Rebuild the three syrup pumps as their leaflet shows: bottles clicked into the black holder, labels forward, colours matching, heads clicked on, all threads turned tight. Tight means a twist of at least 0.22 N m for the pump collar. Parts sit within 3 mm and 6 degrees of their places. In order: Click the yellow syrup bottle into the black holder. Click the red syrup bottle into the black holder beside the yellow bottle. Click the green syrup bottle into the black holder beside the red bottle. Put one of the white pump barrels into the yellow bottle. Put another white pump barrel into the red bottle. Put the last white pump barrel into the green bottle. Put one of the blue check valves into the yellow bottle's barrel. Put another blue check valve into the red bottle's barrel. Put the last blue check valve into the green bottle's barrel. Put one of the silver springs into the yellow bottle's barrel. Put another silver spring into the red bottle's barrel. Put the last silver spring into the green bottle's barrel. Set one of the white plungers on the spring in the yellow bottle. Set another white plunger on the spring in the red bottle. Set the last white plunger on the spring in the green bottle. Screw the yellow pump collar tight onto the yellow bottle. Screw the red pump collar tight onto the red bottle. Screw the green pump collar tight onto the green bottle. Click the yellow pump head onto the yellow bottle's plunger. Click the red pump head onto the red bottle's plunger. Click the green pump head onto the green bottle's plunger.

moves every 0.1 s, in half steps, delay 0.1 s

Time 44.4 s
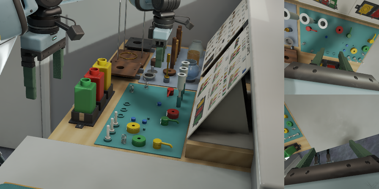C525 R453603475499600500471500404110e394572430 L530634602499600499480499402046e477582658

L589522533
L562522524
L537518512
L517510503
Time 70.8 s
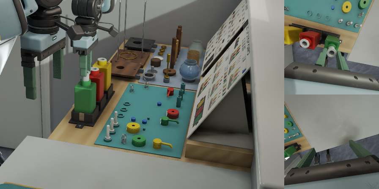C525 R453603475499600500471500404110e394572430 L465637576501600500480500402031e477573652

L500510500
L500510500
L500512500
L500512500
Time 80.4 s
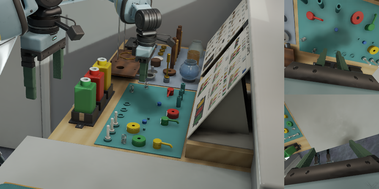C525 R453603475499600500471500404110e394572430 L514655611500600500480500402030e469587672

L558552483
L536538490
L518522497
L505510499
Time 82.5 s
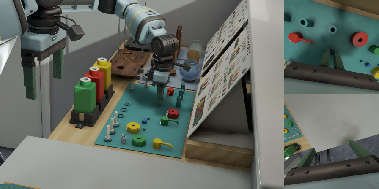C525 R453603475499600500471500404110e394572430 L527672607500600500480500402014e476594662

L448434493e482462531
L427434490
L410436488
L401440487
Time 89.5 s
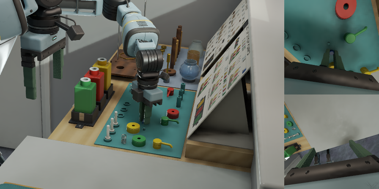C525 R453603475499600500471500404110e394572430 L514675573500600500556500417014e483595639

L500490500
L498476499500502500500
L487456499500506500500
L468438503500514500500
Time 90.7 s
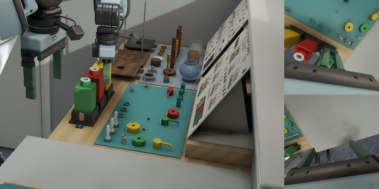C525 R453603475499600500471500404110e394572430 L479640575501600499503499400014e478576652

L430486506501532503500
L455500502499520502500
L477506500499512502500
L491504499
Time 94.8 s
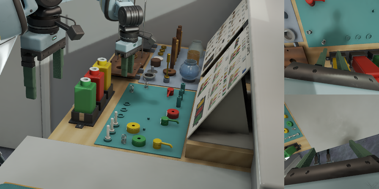C525 R453603475499600500471500404110e394572430 L500658629500600500451500413030e453590690

L518536529501506498500
L508522514
hold
L502500501
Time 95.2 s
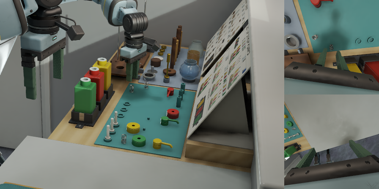C525 R453603475499600500471500404110e394572430 L502664634501600500448501414030e452592691

hold
hold
L500512500
L500524500
L500532500
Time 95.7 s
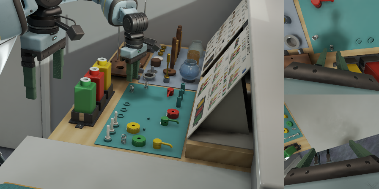C525 R453603475499600500471500404110e394572430 L502665634501600500448501414030e453592690

L501532498
L500526500
L500518500500500500477
L500510500
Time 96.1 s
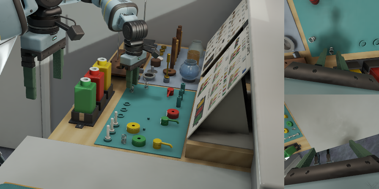C525 R453603475499600500471500404110e394572430 L503671634501600500448501414030e454594690

hold
hold
L500498500
L498486499
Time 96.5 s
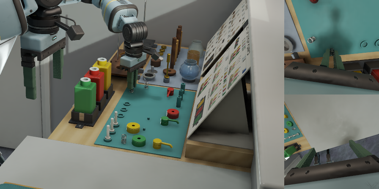C525 R453603475499600500471500404110e394572430 L503672634501600501448501414014e454594689

L495466497500498500500
L484438495500494500500
L473416491500490500500
L461402484500486500500e479478516
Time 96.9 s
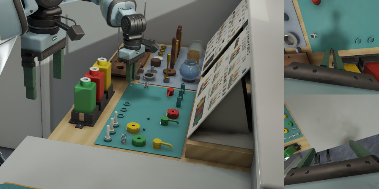C525 R453603475499600500471500404110e394572430 L499660633501600500452501412014e451592692

L447396479501482503500e483476513
L435400476501476503500e482480511
L429412475501474503500e485482505
L427438474499474502500e488484505
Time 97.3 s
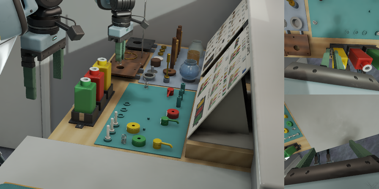C525 R453603475499600500471500404110e394572430 L488641628501600500465501406014e448588694

L432468474499476502500
L449492480501482503500
L470504488501488503500
L485506494
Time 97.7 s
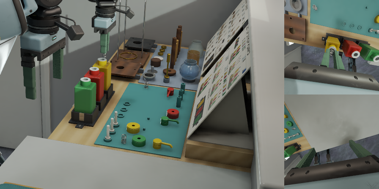C525 R453603475499600500471500404110e394572430 L476635624500600501479501402014e446586695

hold
hold
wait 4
L500502500
L500506500
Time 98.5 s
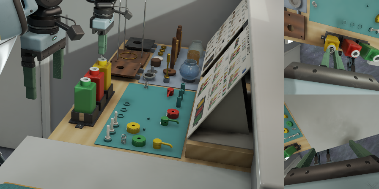C525 R453603475499600500471500404110e394572430 L474635623500600500481500402014e446586695

L500508500
L500510500
L500512500
L500512500
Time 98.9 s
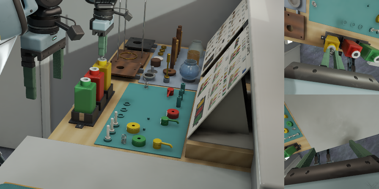C525 R453603475499600500471500404110e394572430 L474637623500600500481500402014e446587695

L500510500
L500510500
L500510500
L500512500
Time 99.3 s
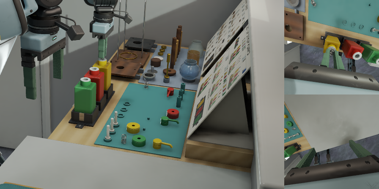C525 R453603475499600500471500404110e394572430 L475639623500600500481500402014e446587695

L500510500
hold
hold
hold
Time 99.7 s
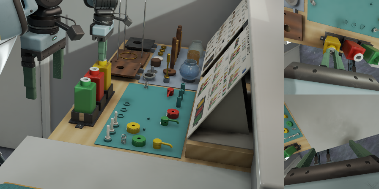C525 R453603475499600500471500404110e394572430 L475641623500600500481500402014e446588695

L500498500500500500512
hold
hold
hold
L500494500
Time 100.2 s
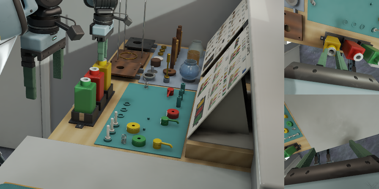C525 R453603475499600500471500404110e394572430 L475641623500600500481500402026e446588695

L502480501
L513470505
L527470513
L548486525500500500504
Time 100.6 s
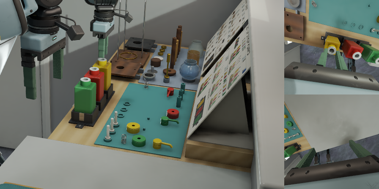C525 R453603475499600500471500404110e394572430 L476636624500600500481500402026e446587695

L570516535
L584544542
L588560544499500497500
L589568546
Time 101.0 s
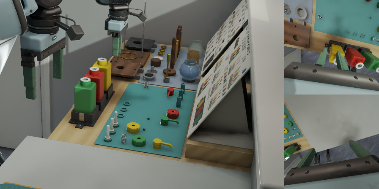C525 R453603475499600500471500404110e394572430 L489639631499600500481500402030e447588695

L589572546501500498500e521506487
L583572543e527502481
L574568536
L554558526
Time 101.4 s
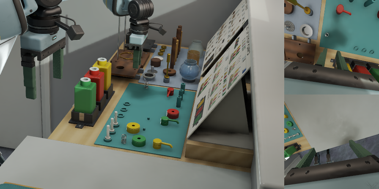C525 R453603475499600500471500404110e394572430 L508654640500600500481500402030e451590692

L534542517
L518524508
hold
hold
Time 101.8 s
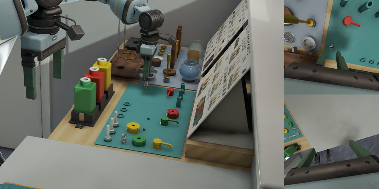C525 R453603475499600500471500404110e394572430 L516664645500600500481500402030e455592689

hold
L500512500
L500524500
L500532500
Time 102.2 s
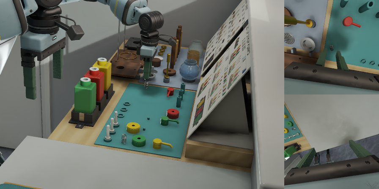C525 R453603475499600500471500404110e394572430 L516666645500600500481500402030e455592688

L500532500
L500528500
L500520500500500500477
hold
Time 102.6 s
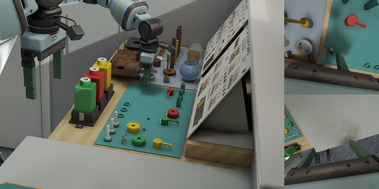C525 R453603475499600500471500404110e394572430 L517672645500600500481500402029e456594687

hold
L500500500
L500498500
L498486499
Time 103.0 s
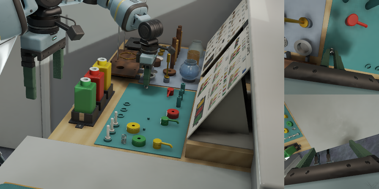C525 R453603475499600500471500404110e394572430 L517672645500600500481500402014e456594687

L494470494
L482448483
L469432470e487478511
L449430452
